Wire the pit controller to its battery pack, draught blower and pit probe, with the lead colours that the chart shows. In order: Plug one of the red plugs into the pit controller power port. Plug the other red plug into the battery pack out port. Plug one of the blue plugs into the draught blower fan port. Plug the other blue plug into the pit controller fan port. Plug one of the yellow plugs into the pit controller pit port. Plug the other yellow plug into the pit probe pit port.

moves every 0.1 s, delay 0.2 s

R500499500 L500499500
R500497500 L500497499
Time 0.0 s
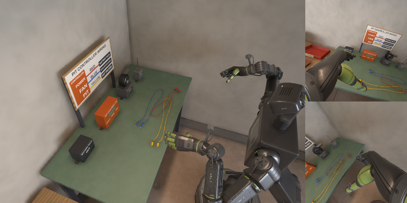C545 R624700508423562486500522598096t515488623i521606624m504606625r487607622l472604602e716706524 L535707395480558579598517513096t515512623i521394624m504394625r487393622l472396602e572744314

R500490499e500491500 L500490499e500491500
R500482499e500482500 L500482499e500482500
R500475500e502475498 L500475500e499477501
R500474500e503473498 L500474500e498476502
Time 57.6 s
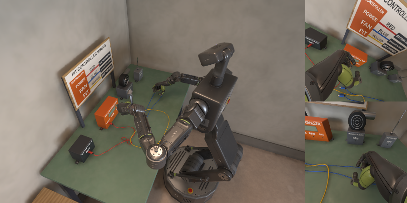C545 R511772539472586458417500556011t517528606i518565607m506544574r490540566l479539559e618757561 L458724465503549587596474511012t517472606i517434608m506456574r490460566l478461559e507697358

B491521572
B491520571
B492519566
B493517557
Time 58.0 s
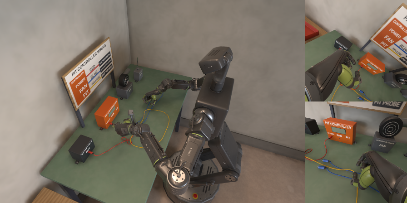C545 R496772513480587454408500539012t517528607i517566608m506544575r490540566l478539560e595757554 L458724430487549586592474529012t517472606i517434608m506456574r490460566l478461559e529697332

B494514548
B496510536
B498506522
hold
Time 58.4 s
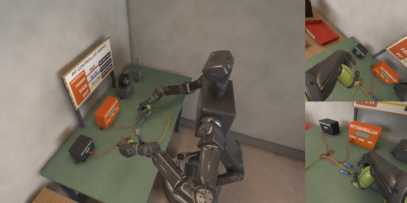C545 R486772483490587451402500520012t517528607i517566608m506544575r490540566l478539560e576757544 L465724394470549582585474546012t517472606i517434608m506456574r490460566l478461559e551697314

hold
hold
hold
hold
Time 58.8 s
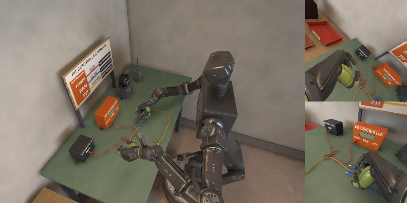C545 R485772480491587451402500518012t517528607i517566608m506544575r490540566l478539560e573756541 L466724391468549581584474548012t517472606i517434608m506456574r490460566l478461559e556697311

hold
hold
hold
R501501501
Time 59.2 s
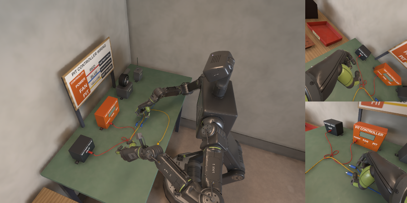C545 R485772480491587451402500518012t517528607i517566608m506544575r490540566l478539560e573757541 L466724390468549581584474548012t517472606i517434608m506456574r490460566l478461559e556697311

R501509498
R500519495500501500500
R500524494500502500500
R500525494
R500521496500501501500
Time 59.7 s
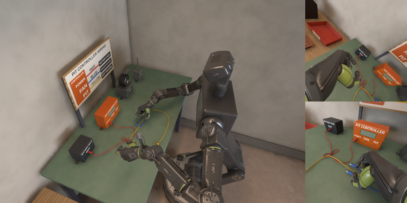C545 R485777479491587451402500519012t517528607i517566608m506544575r490540566l478539560e574758540 L466724391468549581584474548012t517472606i517434608m506456574r490460566l478461559e556697311

R500517497500501501500
R500514497
R500511497
R500509497
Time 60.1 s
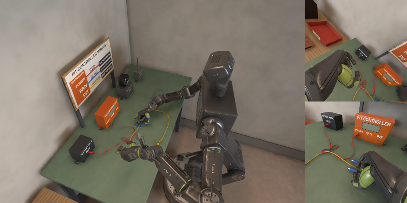C545 R484787476490587451402500521012t517528607i517566608m506544575r490540566l478539560e576761536 L466724391468549581584474548012t517472606i517434608m506456574r490460566l478461559e556697311

R501508498500501500500
R501506500
R501503500
hold
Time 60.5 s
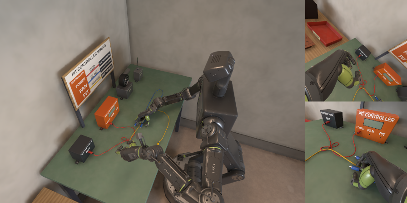C545 R484791475489587452402499521012t517528607i518566607m506544575r490540566l478539560e577763534 L466724391468549581584474548012t517472606i517434608m506456574r490460566l478461559e556697311

Ri499502502
Rr500501500
Rt500499499
hold
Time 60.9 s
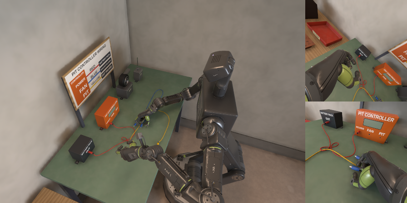C545 R484791475488587452402499522012t517528607i518566607m506544575r490540566l478539560e577763534 L466724391468549581584474548012t517472606i517434608m506456574r490460566l478461559e556697311

hold
R501502501t500504501i500497502
R501501501i500496501
hold
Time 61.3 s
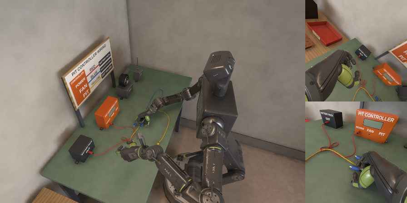C545 R484791475488587452402499522013t517527606i518566607m506544575r490541566l478539560e577763534 L466724391468549581584474548012t517472606i517434608m506456574r490460566l478461559e556697311

Rt500503500i500501500
Ri500501500
R502501500t501502500
Rt501502500r500499500
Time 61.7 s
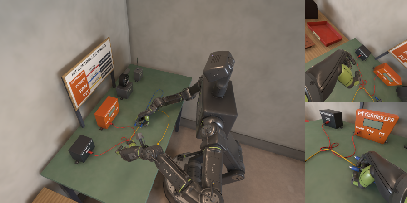C545 R483791475489587452402499522007t517531607i518563607m506544575r490541566l478539560e577763534 L466724391468549581584474548012t517472606i517434608m506456574r490460566l478461559e556697311

Rt500503500
hold
hold
Rt500502499
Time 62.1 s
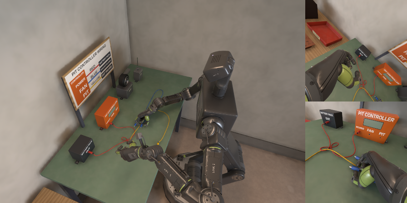C545 R484791475489587452402499521004t518535607i518564607m506544575r490540567l478539560e577763534 L466724391468549581584474548012t517472606i517434608m506456574r490460566l478461559e556697311

hold
R502499500t500498499i500499500m500500499r500500499
R502496500t500500499i500497500m500500497r500500497l501500498
R501492501t500501500i500496501m500499500r500501500l501500500
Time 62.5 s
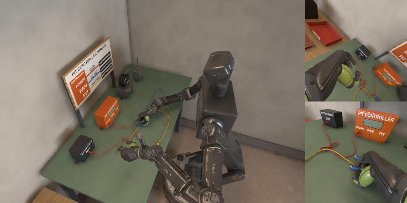C545 R484791475489587452402499521002t518537606i518564607m506544575r490540566l478539560e577763534 L466724391468549581584474548012t517472606i517434608m506456574r490460566l478461559e556697311

R501488502i500496501m500500501r500500501
R501484501t500502501i500496501
R501482501i501495500
R501481501i501495500
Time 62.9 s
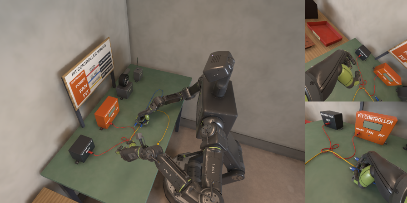C545 R484787475489587452402500521000t518537606i518560608m506543574r490540566l479539559e576763534 L466724391468549581584474548012t517472606i517434608m506456574r490460566l478461559e556697311

R501484501t500501500i501495500
R501490500t500502500i500495500
Rt500503500
Rt500504500
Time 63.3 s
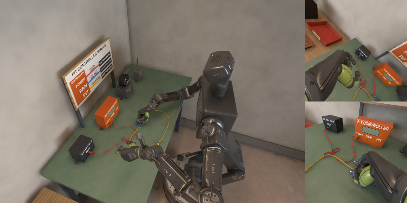C545 R484780475489587451402500522000t518539607i519554608m506544574r490540566l479539559e574761535 L466724391468549581584474548012t517472606i517434608m506456574r490460566l478461559e556697311

R501499501t500501499i500498499
Rt500502498i501496498m500500498r500500498l500500499
Rm500500497r500500497l500500497
Rm500500497r500500497
Rm500500497r500500497l500500498
hold
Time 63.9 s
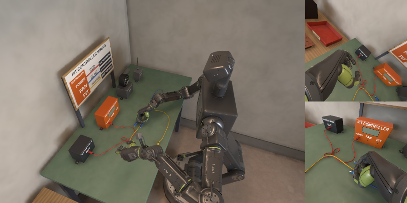C545 R484780475489587451402500521000t517540606i519551608m506544572r490540565l479539558e574761535 L466724391468549581584474548012t517472606i517434608m506456574r490460566l478461559e556697311

Rt500499500i499502499m500500499r500501500
Rt500492500i498510500m500500502r500500502l500500502
Rt500488501i498514500m500499504l500499502
Rt500489501i498512500r500500502l500499502
Rm500500502r500500502l500500502
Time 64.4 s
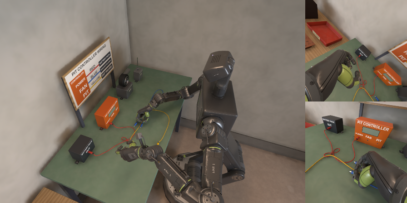C545 R484780475489587451402500521000t517538606i519555608m506544570r490540563l479540557e574761535 L466724391468549581584474548012t517472606i517434608m506456574r490460566l478461559e556697311

Rt500498500i500502500m500501501
Rt500500499
hold
hold
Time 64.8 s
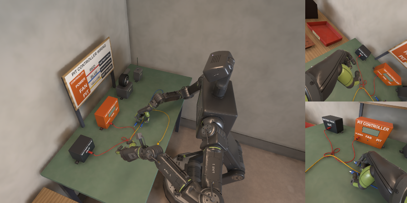C545 R484780475489587451402500521013t517527607i517566608m506544574r490540566l478539560e574761535 L466724391468549581584474548012t517472606i517434608m506456574r490460566l478461559e556697311

R502504501
R502509501
R502512502
R502513501
R502513501
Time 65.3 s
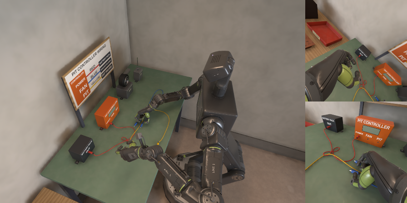C545 R484783475489587451402500521012t517528606i518566608m506544574r490540566l478539560e575762535 L466724391468549581584474548012t517472606i517434608m506456574r490460566l478461559e556697311

R502512501499500500500
R502510501
R502507501
R503504501
